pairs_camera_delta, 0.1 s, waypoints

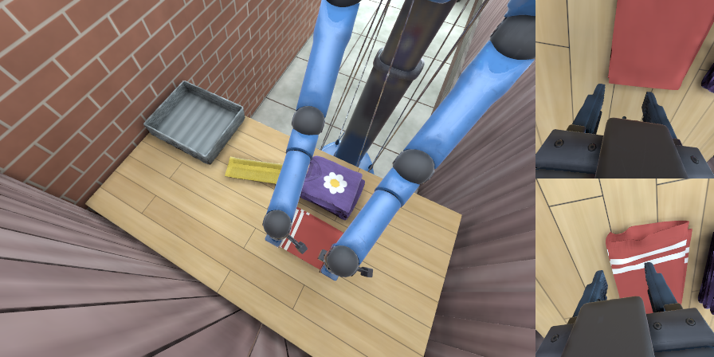R 43 195 875, 8 33 94, 49 -84 25, 55. L 205 279 829, 9 33 94, 49 -84 25, 55. Base. Camera 977, -3 -41 -91

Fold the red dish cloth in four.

R: position x=+3 y=+1 z=-1 rotation rx=+0.1 ry=-0.4 rz=-0.5 | L: position x=+3 y=+2 z=+0 rotation rx=-0.1 ry=-0.3 rz=-0.2 | base forward=+0 left=-2 turn_left=-0.1
